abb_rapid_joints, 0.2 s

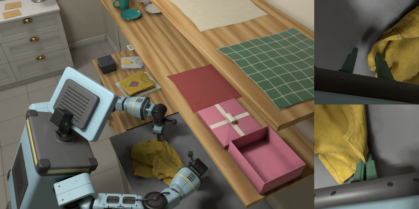R joints -61 147 77 63 -61 66 112, 644 -201 33, 1 43 -90, 100 -1 1, 3. L joints 107 15 -77 63 76 -93 6, 626 104 29, -1 -1 -100, -65 -76 2, 40. Torso joints 365. Base. Camera 157 -948 1449, 28 65 -71, 91 -42 -2
T_ROB_R: MoveAbsJ [-61.1,146.6,77.4,63.2,-61.1,66.1,112.5], vmax, fine, tool0;
T_ROB_R: g_MoveTo 2.6;
T_ROB_L: MoveAbsJ [107.3,14.8,-77.0,63.0,75.5,-92.5,5.7], vmax, fine, tool0;
T_ROB_L: g_MoveTo 39.8;
Set_torso [365.0];
Set_base [0.0,0.0,0.0];

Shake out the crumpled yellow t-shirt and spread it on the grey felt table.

T_ROB_R: g_MoveTo 0.5;
T_ROB_L: MoveAbsJ [107.0,14.7,-77.1,62.9,75.3,-92.2,5.7], vmax, fine, tool0;
